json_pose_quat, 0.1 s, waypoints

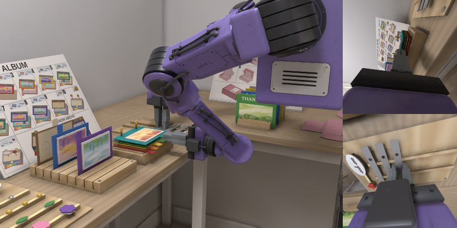R 513 -258 -3, 0 0 -100, 100 -10 0, 17. L 412 -70 26, 100 -10 0, 0 0 -100, 1. Base. Camera -8 974 400, 35 -90 -26, -93 -37 1
{"right": {"position": [0.513, -0.258, -0.003], "rotation": [0.000, 0.741, 0.672, -0.001], "gripper": 0.017}, "left": {"position": [0.412, -0.070, 0.026], "rotation": [0.476, -0.475, 0.523, -0.525], "gripper": 0.001}, "base": [0.000, 0.000, 0.000]}

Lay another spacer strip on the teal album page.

{"right": {"rotation": [0.001, 0.741, 0.672, -0.001], "gripper": 0.000}, "left": {"position": [0.412, -0.070, 0.024], "rotation": [0.475, -0.476, 0.524, -0.523], "gripper": 0.012}, "base": [0.000, 0.000, 0.001]}
